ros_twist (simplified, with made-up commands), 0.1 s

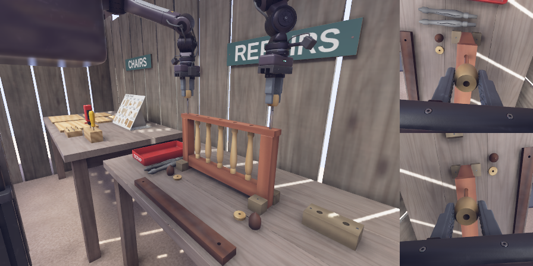R 538 -270 359, 0 0 -100, -100 7 0, 33. L 568 148 361, 0 0 -100, 100 -7 0, 33. Base. Camera -38 -539 406, 68 69 -25, 71 -71 0

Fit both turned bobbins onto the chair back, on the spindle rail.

right_twist: {linear: {x: -0.004, y: -0.004, z: -0.021}, angular: {x: 0.00, y: 0.00, z: 0.00}}
right_gripper: {position: 0.000}
left_twist: {linear: {x: -0.005, y: 0.000, z: -0.024}, angular: {x: 0.00, y: 0.00, z: 0.00}}
left_gripper: {position: 0.000}
cmd_vel: {linear: {x: 0.000, y: 0.000}, angular: {z: 0.00}}
